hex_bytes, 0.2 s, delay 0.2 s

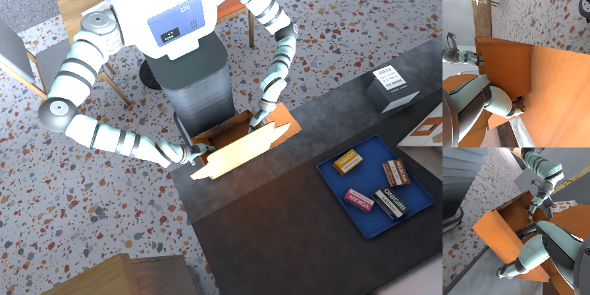R -172 855 316, 5 100 -8, 88 0 48, 76, tips 12 -2 104, 18 88 105, 3 86 105. L 56 888 408, 31 79 -53, 91 -9 39, 19, tips 10 -29 104, 18 -38 96, 5 -83 106. Base. Camera 1682, -11 92 38, 99 12 0

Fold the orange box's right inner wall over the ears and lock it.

8008008008008008001018008008008008008008008008008007FE8058097FF7F0F388218058068008008007837D77E8800800800
